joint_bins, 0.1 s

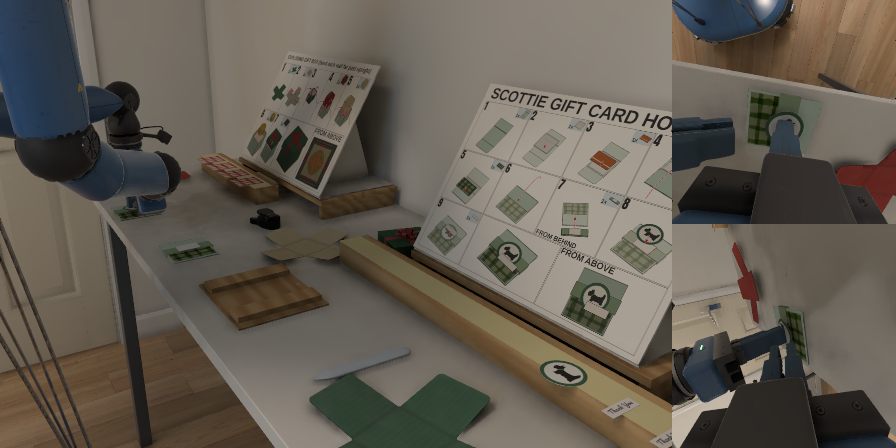R joints -29 -1 76 64 -37 11, 440 121 46, 35 81 -47, -18 -43 -88, 9. L joints -5 5 86 0 -91 162, 466 180 24, 0 0 -100, 39 92 0, 0. Torso joints 812. Base. Camera -313 -956 452, 75 56 -35, 60 -80 -1

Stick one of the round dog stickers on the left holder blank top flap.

128 128 128 128 128 128 25 128 128 128 128 129 128 0 128 128 128 128
